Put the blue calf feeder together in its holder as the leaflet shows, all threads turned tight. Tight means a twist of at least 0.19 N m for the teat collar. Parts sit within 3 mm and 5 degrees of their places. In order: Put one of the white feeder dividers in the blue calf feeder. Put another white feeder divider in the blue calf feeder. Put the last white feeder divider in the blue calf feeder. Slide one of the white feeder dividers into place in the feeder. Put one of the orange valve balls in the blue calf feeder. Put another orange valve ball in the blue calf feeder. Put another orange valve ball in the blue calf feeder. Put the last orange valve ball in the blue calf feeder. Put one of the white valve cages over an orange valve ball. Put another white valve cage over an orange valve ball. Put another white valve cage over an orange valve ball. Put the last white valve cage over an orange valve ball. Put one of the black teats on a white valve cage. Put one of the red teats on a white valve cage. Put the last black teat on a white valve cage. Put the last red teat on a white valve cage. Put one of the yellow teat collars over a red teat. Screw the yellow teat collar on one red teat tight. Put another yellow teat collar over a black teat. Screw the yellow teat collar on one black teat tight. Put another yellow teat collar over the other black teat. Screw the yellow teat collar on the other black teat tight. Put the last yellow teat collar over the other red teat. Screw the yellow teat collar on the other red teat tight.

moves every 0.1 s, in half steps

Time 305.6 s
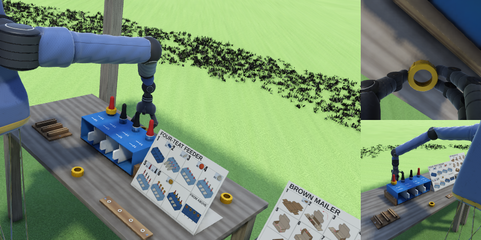C525 R484753741500600500402500517046t500467676i515537678m485535678e479609647

R496394499498498500500e511436494
R496394499498496500500e511442492
R493392497498494500500e511438492
R490392492498488500500e510434490
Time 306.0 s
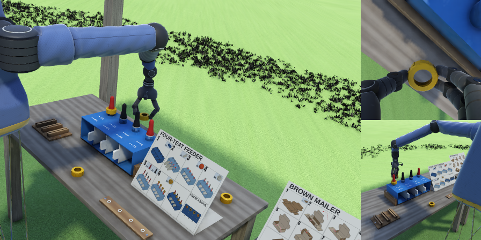C525 R484728741500600500401500513046t500467676i515537678m485535678e484593643

R486394488498482500500e508430488
R481400487500476500500e506434489
R477418482498470500500e504442487
R477428482498466502500
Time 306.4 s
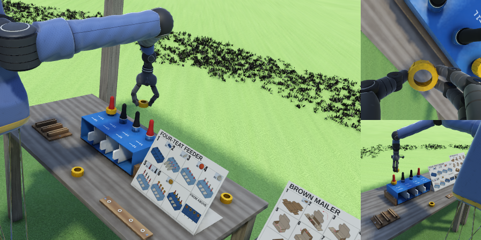C525 R480708738501600501400501493046t500467676i515537678m485535678e487576638

R474442480498464500500
R476454480498464500500
R476462480498464500500
R476470480500464500500
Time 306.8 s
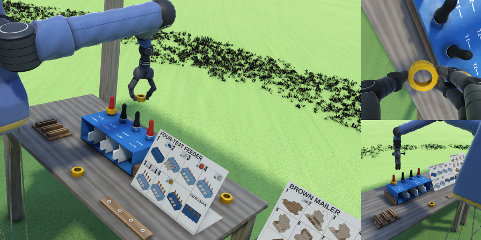C525 R476700734500600500405500470046t500467676i515537678m485535678e488567635

R474476480500464500500
R474480480498466500500
R474484480498466500500e494478499
R474486480500464500500e495476497
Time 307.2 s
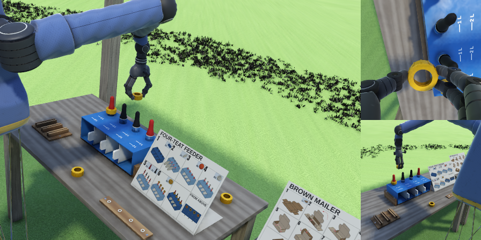C525 R471696729500600500416500445046t500467676i515537678m485535678e488560632

R474486480500464500500e499482494
R476490480498466500500e507504493
R476490480498466500500e512514490
R476492480500464502500
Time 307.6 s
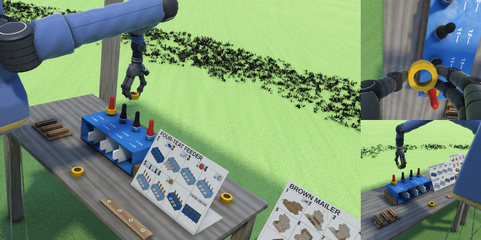C525 R466694725500600500437500423046t500467676i515537678m485535678e489558630

R476492480500464500500
R476494480500466500500
R472494480498466500500
R474498480498464500500
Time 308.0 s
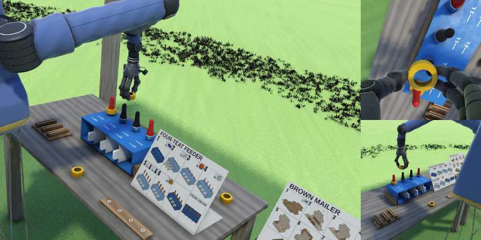C525 R461693720500600500460500408046t500467676i515537678m485535678e490555628

R474500480500464500500
R478508479500466500500
R481514483500470500500e506514499
R482516489500478500500e510526498
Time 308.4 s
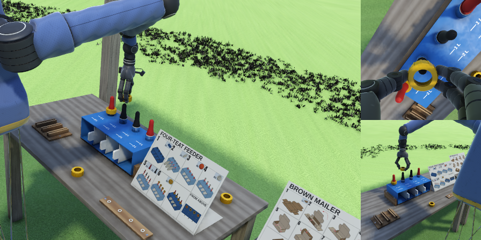C525 R457695717500600500481500402046t500467676i515537678m485535678e490554628

R486514492500486500500e512532498
R493506495
hold
hold
hold
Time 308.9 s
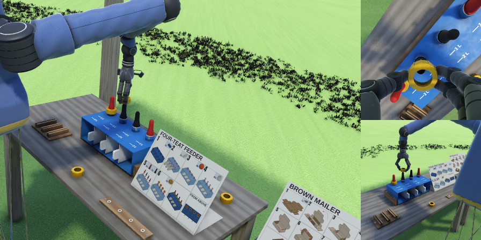C525 R456697716500600500487500401046t500467676i515537678m485535678e491558627

R496504501
R496514503
R497530505
R494544503
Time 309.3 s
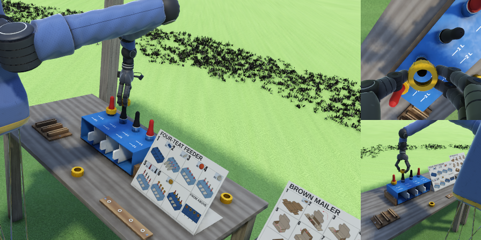C525 R456701717500600500487500401046t500467676i515537678m485535678e491560629

R494560501
R496568501
R496566501
R496556499
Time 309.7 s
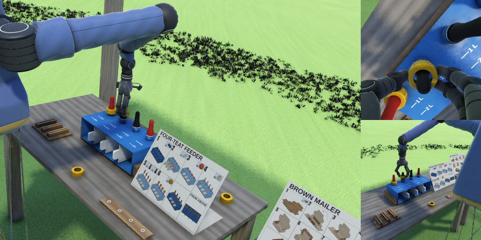C525 R455717717500600499487499401046t500467676i515537678m485535678e491570632

R498540498e498530511
R498524498e495516509
R498510498e499512504
R496502499t500527491i500477494
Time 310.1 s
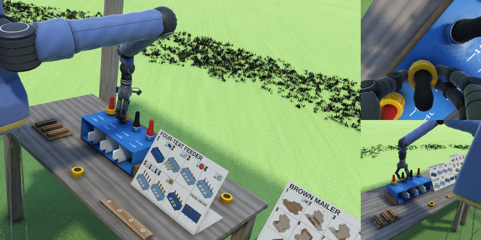C525 R455722717500600499487499401046t500466676i515536678m485534678e490574634

hold
R496500501
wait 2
R498500500502518500500t500523493i500481495m500480495
R498500500502542500500t500520494i500483496m500483496
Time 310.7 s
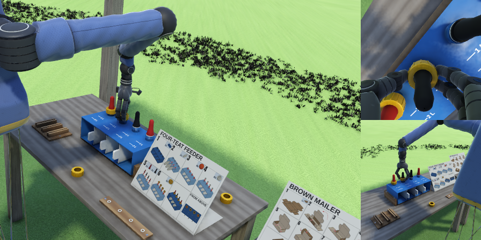C525 R455722717500600499482499402046t500466676i515537678m485534678e491575634

R498500500502568500500t500518495i500485497m500484496
R500500500502586500500t500517496i500486497m500485497e514538487
R500500500500596500500t500516496i500487497m500486497
R500502500500600500500t500515496
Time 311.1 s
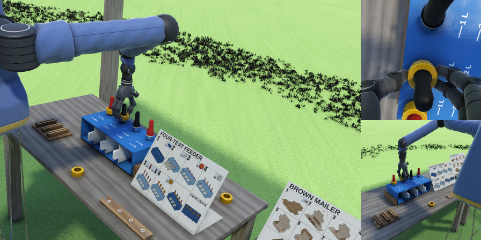C525 R456722717500600499430499429047t500466676i515537678m485534678e494582631

R500502498502598500500i500488497m500487497e514540485
R500502498502598500500
R500502498500598500500t500515496i500489498m500488497
R499500496500596500500
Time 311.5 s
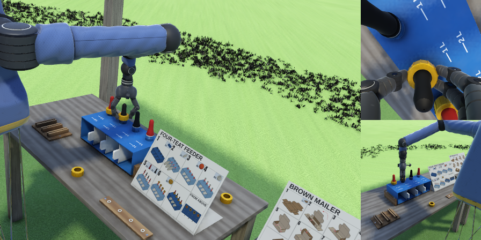C525 R456723716499600500400499494047t500465676i515537677m485534678e497590627

R497500496500598500500
R497502496498600500500t500514497e503532495
R497500496498598500500
R495500495500598500500
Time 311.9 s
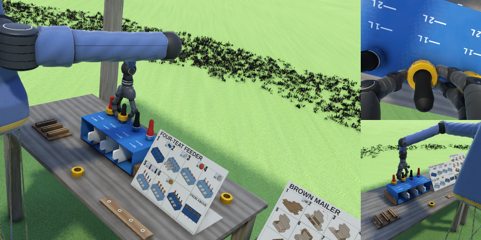C525 R457723716499600500422500563047t500465677i515537678m485534678e498596625

R495500495500596500500e505536491
R495502495500598500500
R495502495500600500500
R493500497500596500500e501524496
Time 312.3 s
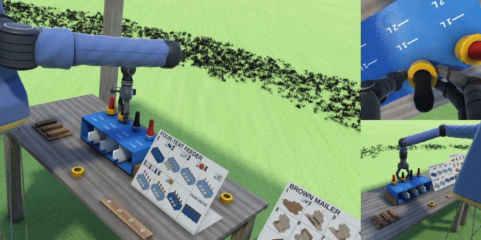C525 R457723715500600500484500599047t500465677i515536678m485534678e500603622

R493500497500576500500e497496507
R493502497500554500500t500511498i500492499m500491499e496474511
R494502499500532500500t500504500i500497500m500497500
R496500499500516500500t500499500i500501500m500501500
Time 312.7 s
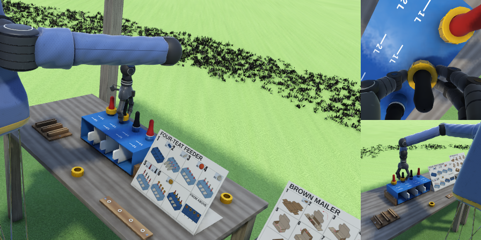C525 R456723715500600500527500596048t500465677i515537678m485535678e499600623

Rt500498500i500502500m500502500
Rt500497500i500503500m500503500
Rt500496500i500504500m500504500
Rt500492500i500507500m500507500
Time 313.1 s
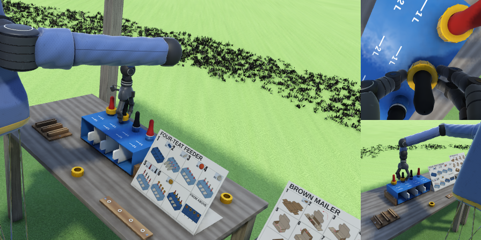C525 R456723715500600500529500596054t500462677i515540678m485538678e499601623

Rt500494500i500504500m500505500
Ri500501500
hold
R498498498500490500500
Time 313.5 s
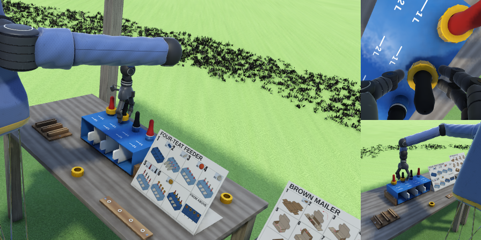C525 R456723715500600500529500596064t500456677i515543678m485543678e499601623

R498498498500472500500e498490502
R498496500500448500500
R498496502500422500500
R500498502500408500500e493472516
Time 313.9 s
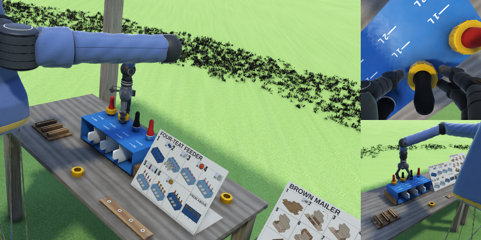C525 R456723715499600500491500600064t500456677i515543678m485543678e499597624

R500496502500404500500
R498496502500402500500
R498498502500404498500e492476514
R498496502500404498500e489470516
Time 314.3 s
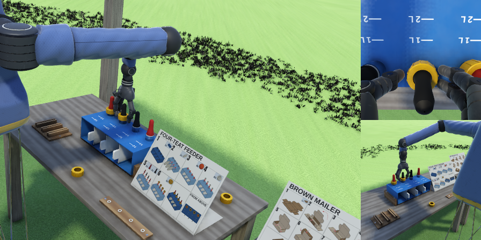C525 R457723716500600500434500575064t500456677i515543678m485543678e497590627

R496496503500402500500e485466519
R496496503500400500500
R494498503500400500500
R494498501500398500500e485468517
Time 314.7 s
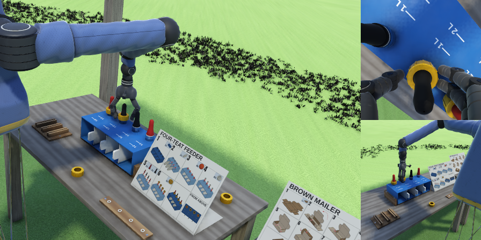C525 R456723716500600500400500500064t500456677i515543678m485543678e494582630

R496496501500398500500
R494496501500398500500e479464520
R492498501500400500500
R494496501502400500500e477466520
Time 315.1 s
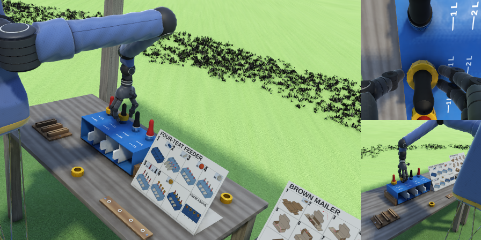C525 R456723717500600499429500430064t500456677i515543678m485543678e490574635

R494496499502400500500
R493496497500398500500
R495496497500398500500e472466523
R494496499500396500500
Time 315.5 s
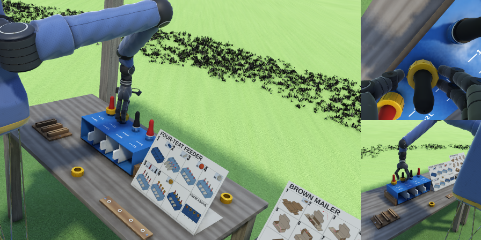C525 R455723717500600500498500400064t500456677i515543678m485543678e484565639

R494496499500396500500
R495498495500396500500e466466524
R497498494500396500500
R497496496502402500500
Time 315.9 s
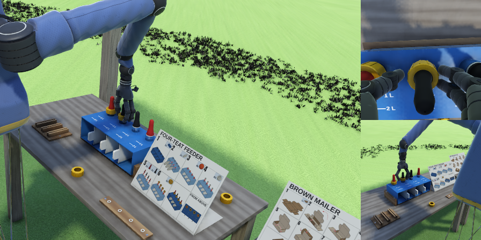C525 R455723716500600500570500429064t500456677i515543678m485543678e476556644

R497496496500406500500e484488511
R499496496500406500500e496500503
R499498494500410500500e504508499
R497498496500424500500e513516494
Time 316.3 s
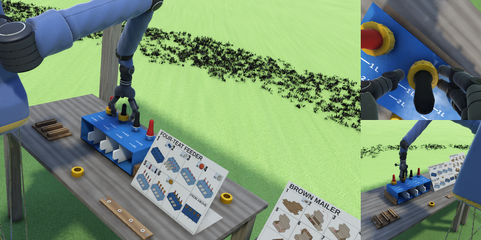C525 R455723715500600500600500491064t500456677i515543678m485543678e474553644

R498498498500444500500t500503499i500498500m500498500e524528488
R498498498500464500500t500506499i500495500m500495500e524530488
R498496498500482500500t500505500e519526491
Rt500505500i500495500m500495500
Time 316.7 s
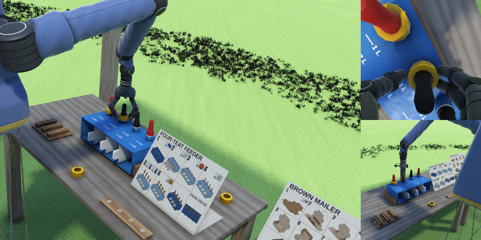C525 R455723715499600500598501522056t500460676i515540678m485539678e479557642

Rt500504500i500500501m500495500
Rt500505500i500501500m500495500
Rt500505500m500501500
Rt500505500m500501500
Rt500503499i500496499m500496499
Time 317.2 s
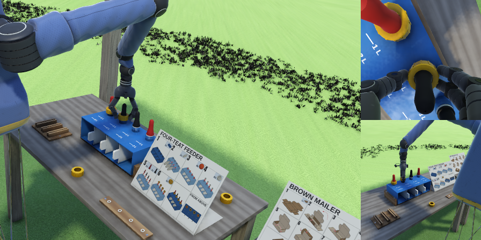C525 R455723715500600500598500522051t500466677i515540678m485538678e479557641

R498498500500514500500t500507498i500491499m500490498e519530491
R498498500500536500500t500512496i500487498m500486497e535548480
R496498501500564500500
R496498503500588498500t500513497
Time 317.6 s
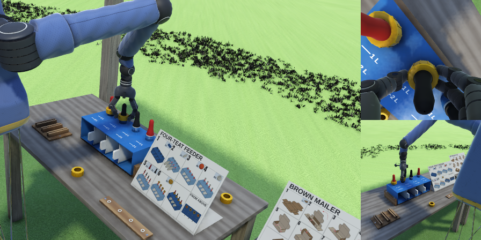C525 R455723715499600500600501495048t500466676i515538678m485536678e485564638

R494498503500598498500m500488498
R494498503500600500500
R496498503500600500500
R498498502500602500500
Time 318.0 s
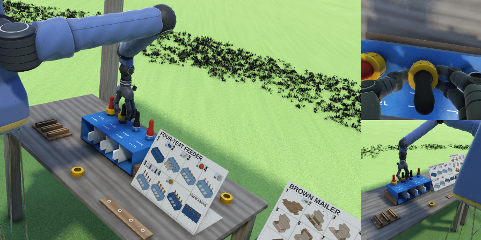C525 R455723716500600500569500428048t500467676i515538678m485536678e490573634

R498498502500602500500e514542489
R498498502500600500500
R498498502500602498500
R498498500500600498500
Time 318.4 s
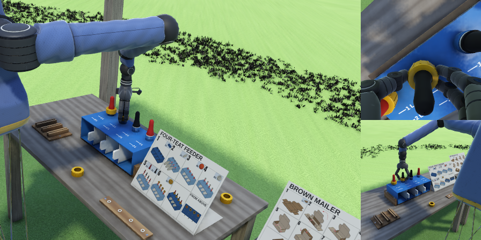C525 R455723717500600500500500400047t500466676i515538678m485536678e493582631

R498498500500602500500e510540490
R500498500500600500500
R500498500500602500500
R500498498500602500500
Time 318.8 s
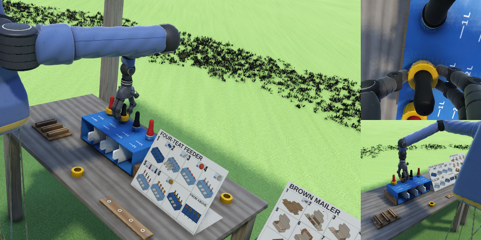C525 R456723717500600500430500429047t500466676i515538678m485535678e496590628

R500498498500602500500e507534493
R498498498500598500500
R498498498500598500500
R497498496500596500500
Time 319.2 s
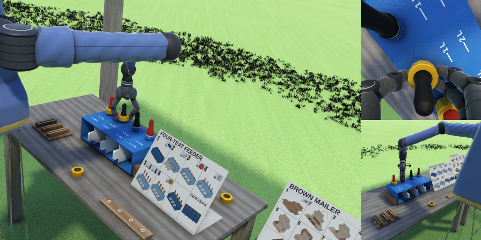C525 R457724716500600500400500497047t500466676i515537678m485535678e498597625

R497498496500594500500e503530493
R497498496500596500500
R497498496500598500500
R495498497500596500500e503530491
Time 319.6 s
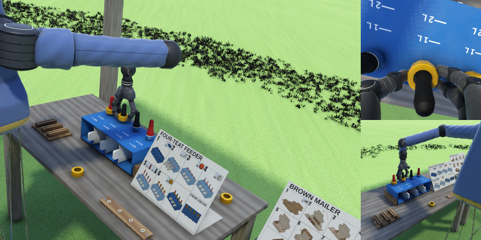C525 R457724716500600500424500565047t500466677i515537678m485535678e499604623

R495498497500596502500
R495498497500598500500
R493498497500596500500e499526496
R494498499500592500500
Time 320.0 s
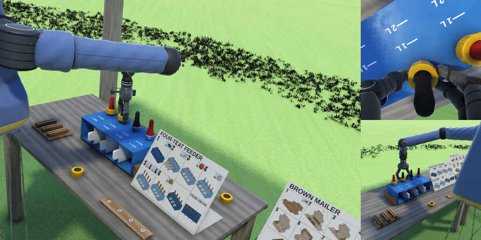C525 R456724715500600500486500599047t500466677i515537678m485535678e500609621

R494498499500574500500e500494500
R496498499500550500500t500510498i500493499m500492499e498466511
R496498499500530500500t500503500i500498500m500498500e498466511
R496496499500514500500t500499500i500501500m500501500
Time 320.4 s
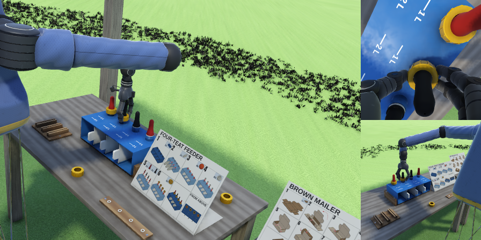C525 R456724715500600500526500597048t500466677i515538678m485536678e499605623

Rt500498500i500502500m500502500e500492500
Rt500497500i500503500m500503500
R498498500502500500500t500495500i500504500m500504500
Rt500491500i500507500m500506500
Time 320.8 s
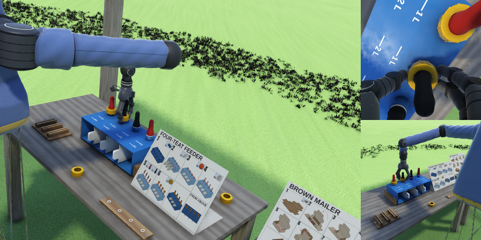C525 R456724715500600500529500596055t500462677i515541678m485539678e499604622

R496496499500500500500t500493500i500503500m500504500
R496496499
R498496500500496500500i500499500
R498498500500480500500e494466513
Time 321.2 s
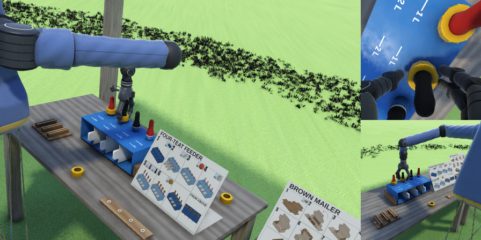C525 R456724715500600500528500596065t500456677i515544678m485543678e499604622

R498498500500458500500i500499500
R500494500500432498500e492462514
R500498498500412500500
R500496502500404500500
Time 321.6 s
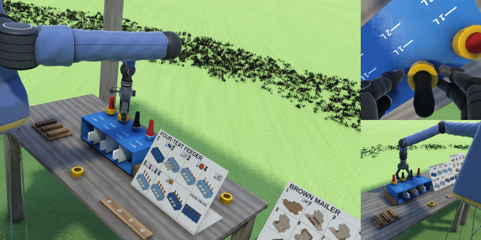C525 R456724715500600500481500598065t500456677i515544678m485543678e498594625

R500498502500402500500e492470514
R499496504500406500500
R496496503500412500500e493490509
R498496502500412500500
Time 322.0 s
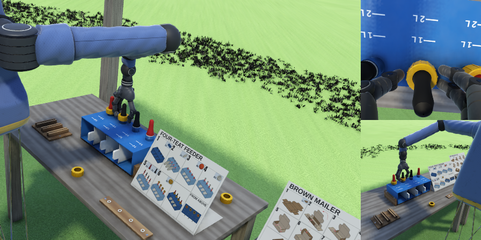C525 R456724716500600500422500562065t500456677i515544678m485543678e496589628

R498498500500406500500
R496496503502402500500e488470514
R494498503502400498500
R494496503500400498500e481468522
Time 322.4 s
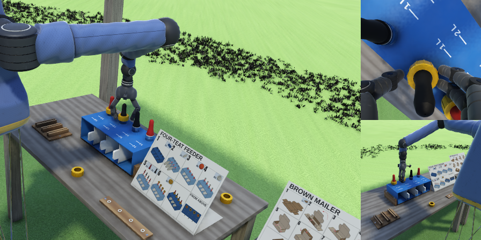C525 R457724717500600500400500494065t500456677i515544678m485543678e494582630

R494498501500398500500
R494496501500398500500e479462520
R494498499500400500500
R494494501500398500500
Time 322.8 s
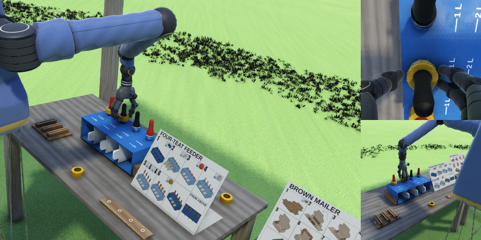C525 R456724717500600500433500426065t500456677i515544678m485543678e490574635

R494496499500400500500e474462523
R493498497500398500500
R494496499500398500500
R495496497500396500500
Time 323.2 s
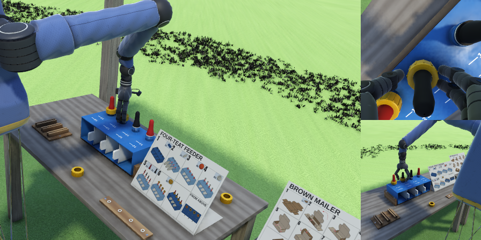C525 R455724717500600499503499400065t500456677i515544678m485543678e484565639

R495496497502394500500e469464522
R495498495502394500500
R495496495500398500500
R497496496500404500500
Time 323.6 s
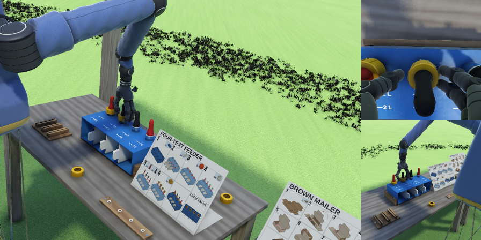C525 R455724716500600500574500433065t500456677i515543678m485543678e477556643

R497496496500408500500e480486514
R499498496500408500500e495500505
R499498496500412500500e506510499
R499498496500430500500e515520493
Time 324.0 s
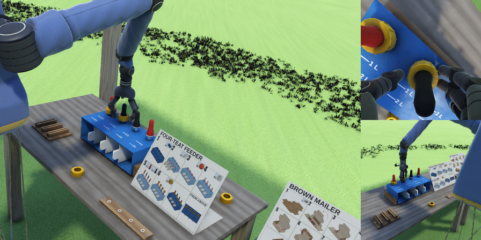C525 R455724715500600500600500496065t500456677i515543678m485543678e475554644

R500498498500450500500t500505500i500495500m500495500e524530488
R498496498500470500500e524530488
R496496499500486498500t500505500i500495500m500495500e515522493
Rt500506500i500495500m500495500
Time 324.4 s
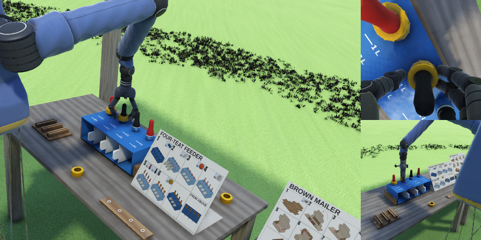C525 R455724715500600500598500521057t500459677i515540678m485539678e479558642

Rt500506500i500499500m500494500
R496496501500500500500t500506500m500499500
Rt500506500
Rt500503499i500496499m500496499
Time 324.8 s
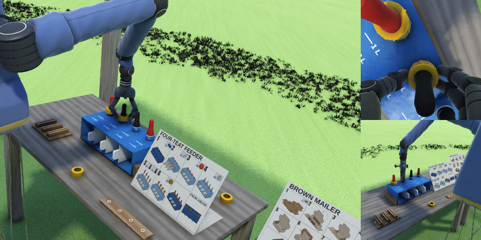C525 R455724715500600500598500522050t500466677i515540679m485538679e479558642

R498498500500504500500t500508497i500492498m500491498
R496498501500522500500t500512496i500487497m500487497e526536485
R496496501500544500500t500514496m500487497
R496496501500570500500
